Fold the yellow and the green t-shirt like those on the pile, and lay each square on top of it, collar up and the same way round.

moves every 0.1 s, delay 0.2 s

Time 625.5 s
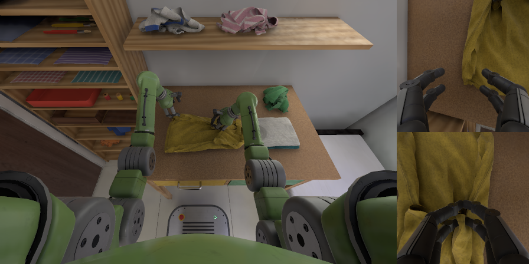C557 R523668373456588518500479598000t518496646i518505647m482508645r482492645e549614284 L467653390529591529501530404069t519543646i518458646m482457646r482542646e449616297 E500557

R505481501504499500500
R506481502504500501500
R507481502504500502500
R507481503504499502500
R507481503504499502500
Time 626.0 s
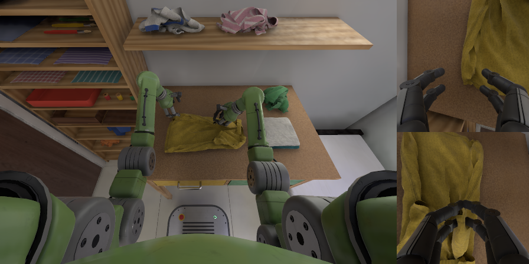C557 R526658375455586525499472596000t518496646i518505647m482508645r482492645e550613282 L467653390529591529501530404069t519543646i518458646m482457646r482542646e449616297 E500557

R508482504504499502500
R509482505505499502500
R509482505505499502500
R509482505504499502500
R510482506504499503500
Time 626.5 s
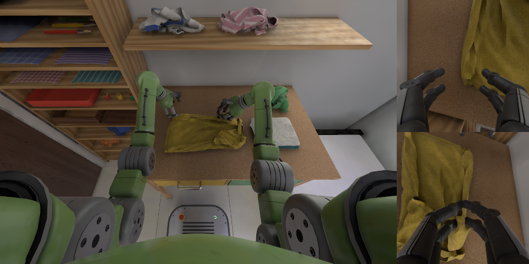C557 R530648378452582531499464593000t518496646i518505647m482508645r482492645e552610283 L467653390529591529501530405069t519543646i518458646m482457646r482542646e449616297 E500557

R510483506505499503500
R510484507505500502500
R510485507504500501500
R507490504502500501500
hold
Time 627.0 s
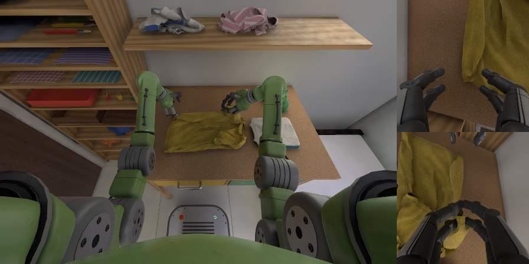C557 R536640382448577536499457590000t518496646i518505647m482508645r482492645e555608285 L467653390529591529501530405069t519543646i518458646m482457646r482542646e449616297 E500557

hold
hold
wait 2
R499499498
hold
hold
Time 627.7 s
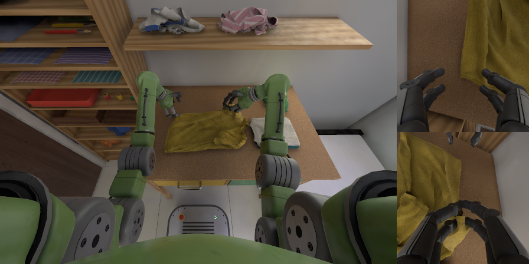C557 R536639382448577537500457590000t518496646i518505647m482508645r482492645e555608285 L467653390529591529501530405069t519543646i518458646m482457646r482542646e449616297 E500557

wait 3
R500488500502499501500 L501501501499500500500t500499500m500501500r500499500
R500478501504498502500e503498503 L502504503i500501500
R501473502505498502500e503499505 L502505504499500500500t500496500i500506500m500507500r500493500e501496507
R501474502504499503500e503498505 L502505504499500500500t500498500i500502500m500503500r500498500
R501472502504499503500e503494505 L502503504499500500500t500496500i500505500m500505500r500495500
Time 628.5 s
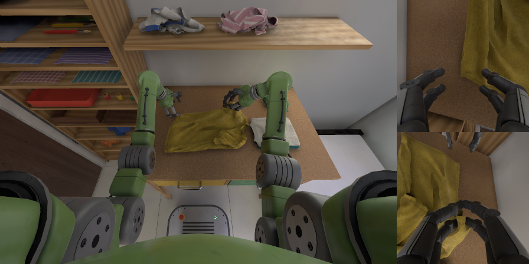C557 R536632383446575538499454589000t518496646i518505647m482508645r482492645e556607286 L468654391529592527501528404068t519542646i518458646m482458646r482542646e450615299 E500557

R500473501504499502500e503494505 L502505503t500499500i500501500m500501500r500499500
R500473501504498502500e503497507 L502504504499500500500i500500501m500500501r500501500e501499504
R500474502504498503500e504498508 L502504504t500499500r500501500e500496507
R501473502504499503500e504496508 L502504504499500500500e501496505
R501475501504499502500 L502505503498500500500i500501500m500501500
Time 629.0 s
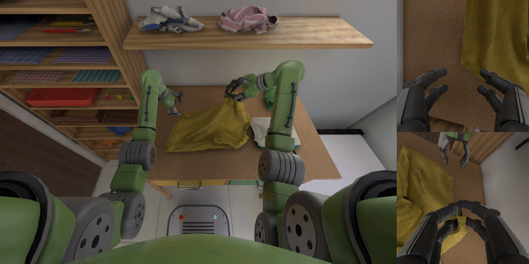C557 R536618384442569542499447585000t518496646i518505647m482508645r482492645e557604288 L469656393529592525501526404061t519539646i518462647m482462647r482538646e450613302 E500557

R500484500
L500500500
hold
L500499499
hold
